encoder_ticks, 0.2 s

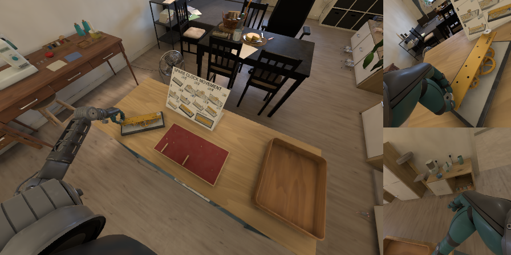R joints -56 11 68 144 54 -58 86, 254 -554 292, 78 25 -57, 9 -95 -29, 96, tips 15 -12 123, 21 106 124, 4 106 125, -13 107 122. L joints -31 40 45 91 58 -56 -16, 324 697 92, -1 0 -100, -95 -32 1, 17, tips 17 -31 124, 24 -62 124, 6 -64 125, -10 -41 57. Torso joints 417. Base. Head 36 59. Camera 215 40 786, 42 31 -85, 59 -81 0
1413,2168,2826,3683,2668,1389,3030,96,15,-12,123,21,106,124,4,106,125,-13,107,122,1694,2500,2558,3084,2712,1407,1866,17,17,-31,124,24,-62,124,6,-64,125,-10,-41,57,417,0,0,2048,2458,2716

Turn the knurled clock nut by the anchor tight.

1413,2169,2826,3685,2666,1388,3032,96,15,-12,123,21,106,124,4,106,125,-13,107,122,1721,2574,2544,2947,2959,1330,1473,2,15,-47,119,23,-58,123,6,-56,122,-10,-42,56,417,0,0,2048,2457,2716
